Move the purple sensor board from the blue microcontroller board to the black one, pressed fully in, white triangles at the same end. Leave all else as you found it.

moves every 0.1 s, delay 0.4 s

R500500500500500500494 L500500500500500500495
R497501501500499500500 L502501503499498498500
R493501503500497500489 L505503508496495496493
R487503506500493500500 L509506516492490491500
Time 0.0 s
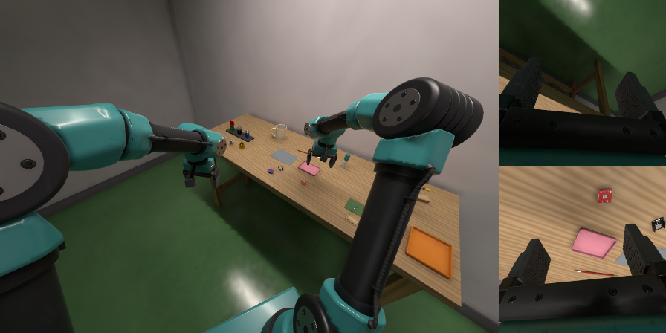C540 R582629405500600500402500519094 L455615360500600500402500520094

R480505509500488500493 L515508524488484486495
R474507511500486500500 L518510530485480483500
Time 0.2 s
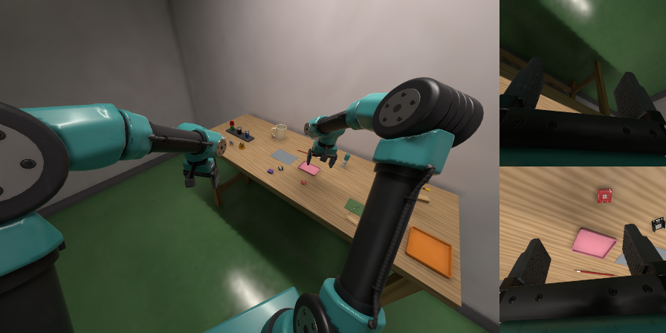C540 R582629405500600500402500519088 L456615361501600500402501519089

R473507512500485500494 L520510533484478481495
R472508512500485500500 L520511536484477480500
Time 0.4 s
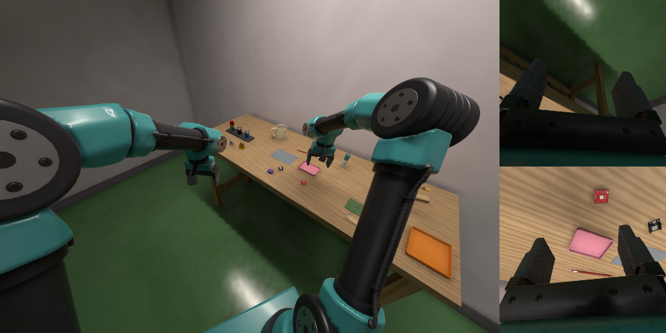C540 R579629406500600500401500514082 L458617364508600494401508511084

R472508512500485500494 L520510536484477480495
R472508512500485500500 L520509536484478480500
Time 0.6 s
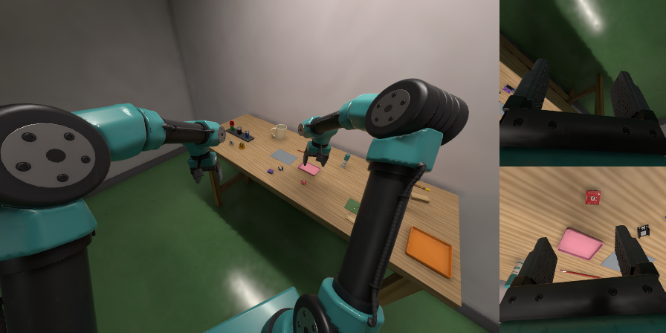C540 R574631409500600500400500503075 L462619370522597486402521495079

R472509512500484500493 L520509537484478480495
R472509512500484501500 L520509537484477480500
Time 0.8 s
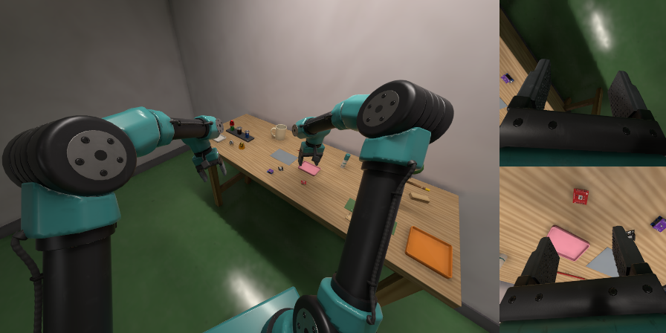C540 R567632411501600500400501491069 L466621378539590480409533475074

R472509512500485501494 L520509538483477480495
R472510512500485500500 L519509538483477480500
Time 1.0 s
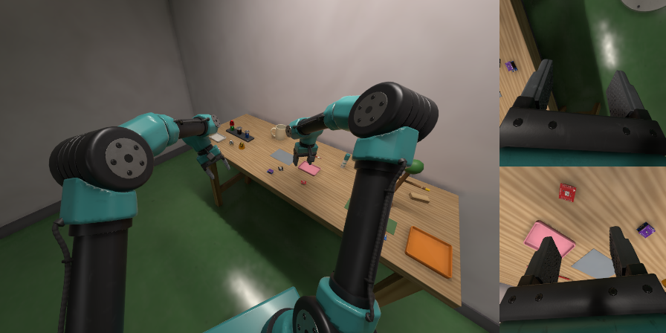C540 R561634414501600500402501480063 L470623386555580477420542456069

R473511511500485500495 L519509539484477480495
R473512511500485500500 L518508539484477480500
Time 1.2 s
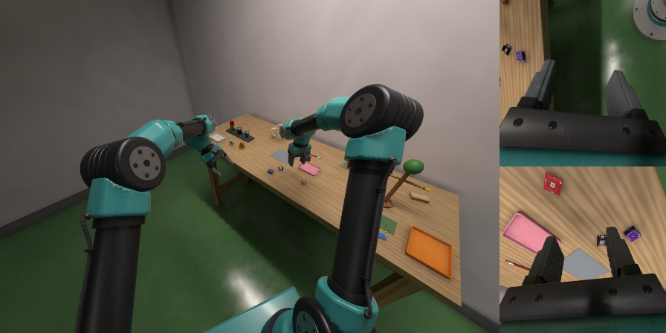C540 R555636416500600500405500468056 L475625394570568478436546438064

R474514512500485500500 L518509540483476479500
R475514511501485501500 L517508539484476480500
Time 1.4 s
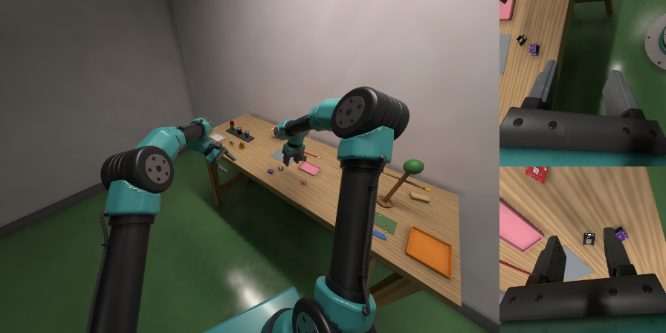C540 R549638419500600500410500457050 L479627402582555483454545423059

R476516510501485501500 L516509540484477480500
R479516509500485500500 L514507537484477481500
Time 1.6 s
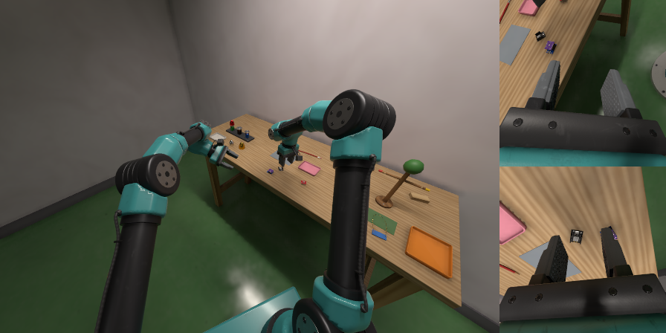C540 R543641421501600500415500447045 L483628411591540492475540412054

R483515508500486500500 L511507532484478482500
R489512504500488500500 L508504524488482485500
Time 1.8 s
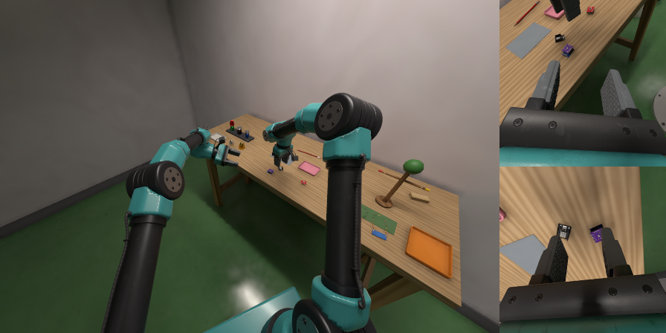C540 R538643423501600500420500440045 L486630418596529501491533406054

R494509502500492500500 L505505515492487489500
R497505502500496500500 L503502508495493494500
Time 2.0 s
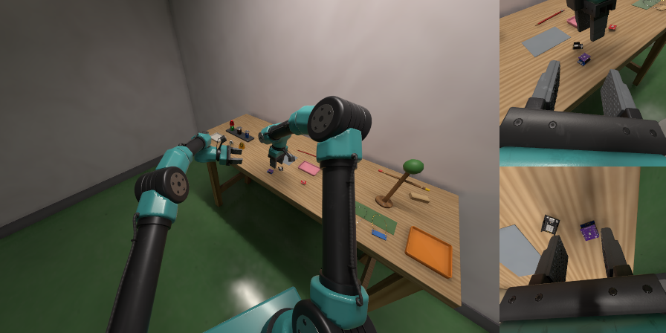C540 R532648426500600500430500429045 L490632428597513519516518403054

hold
hold
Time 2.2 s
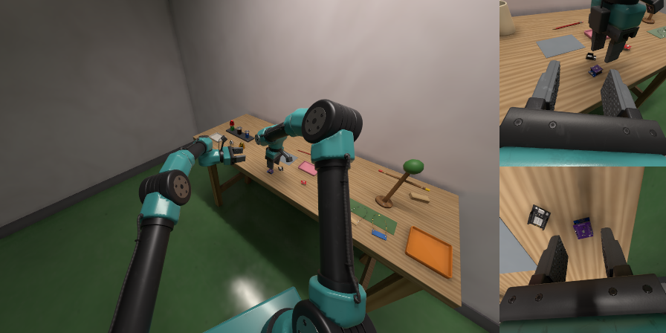C540 R530651427500600500437500422045 L492633434595504531531506405054

R500500500500500500496 L500500500500499500500
R500504501 L500500500
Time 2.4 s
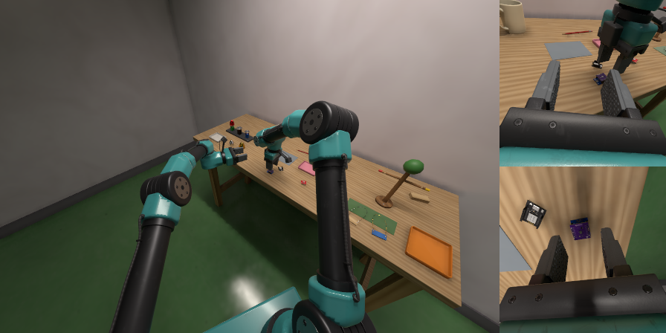C540 R529652427500600500440500420045 L493633436593500536536500407054

R499509503501500500493
R499516504
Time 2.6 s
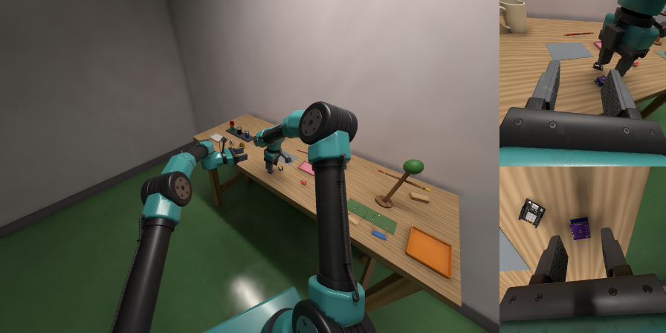C540 R529652427500600500440500420045 L493633436593500537537500407054

R500520503
R501517501
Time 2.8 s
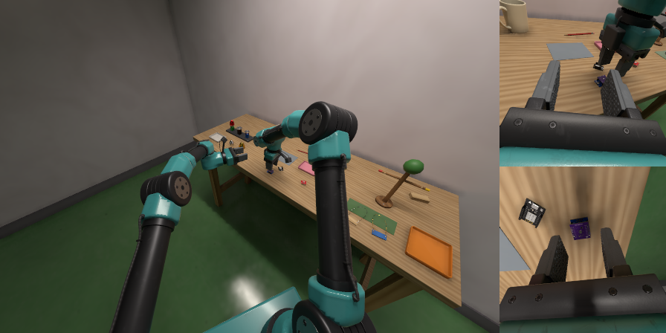C540 R529652427500600500440500420041 L493633436593500537537500407054

R500510500
R499504500500500501500
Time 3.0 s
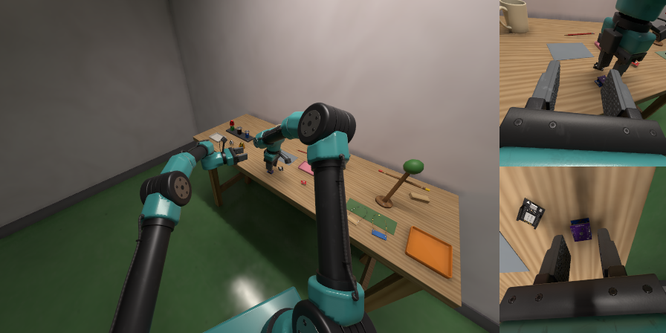C540 R528656428500600501440501420037 L493633436593500537537500407054

hold
hold
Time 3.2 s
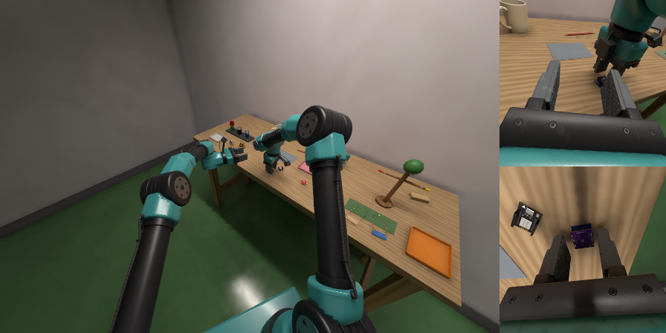C540 R529660429500600500440501420037 L493633436593500537537500407054

R500500500500500500463
hold
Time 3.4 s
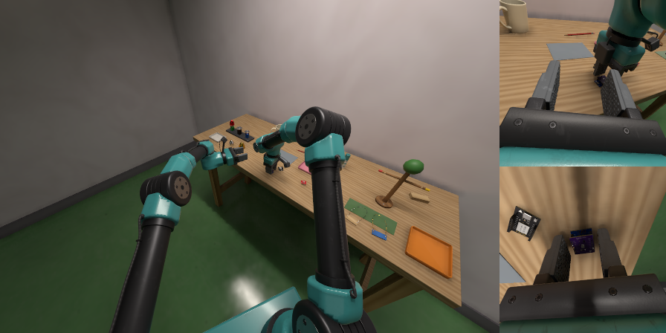C540 R528661429500600500440500420037 L493633436593500537537500407054

hold
hold
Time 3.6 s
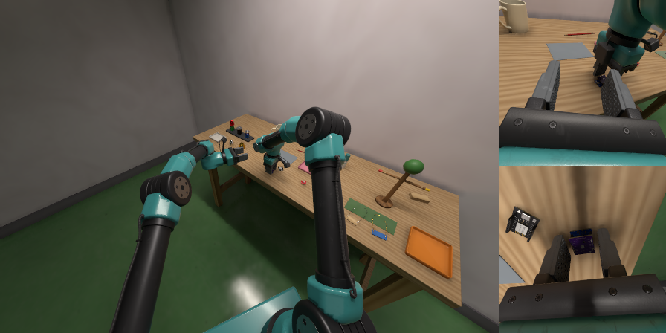C540 R528661429499600500440500420037 L493633436593500537537500407054

hold
hold
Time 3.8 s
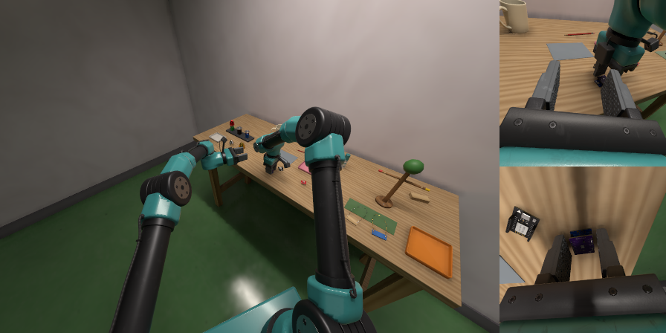C540 R528661429499600500440500420030 L493633436593500537537500407054

R500494500
R499486501
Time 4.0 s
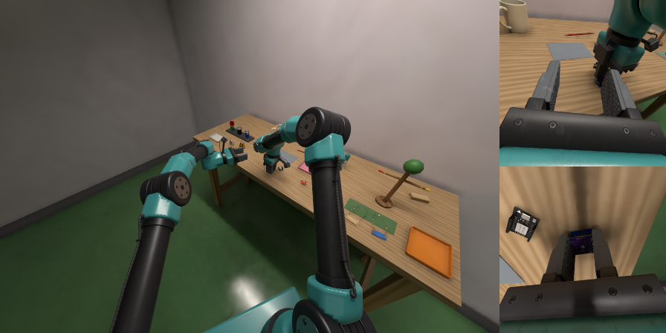C540 R528661429499600500440500420025 L493633436593500537537500407054

R495475504500497500500
R490468506500492500500
R485464509500484500500
